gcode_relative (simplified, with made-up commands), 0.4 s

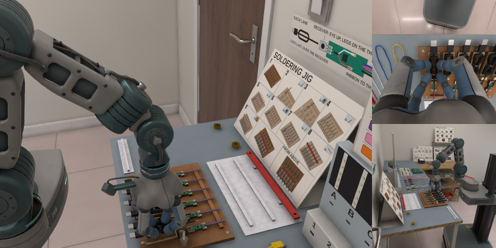R 424 -73 858, 0 0 -100, 55 83 0, 25, tips 0 -22 156, 21 0 156, 0 22 156, -21 0 156. Base. Camera 454 -601 1459, 5 84 -53, 100 -7 -2

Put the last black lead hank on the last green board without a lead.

G91 G1 X-0.2 Y-0.3 Z-7.8 A0.0 B0.0 C-0.2 S9.8
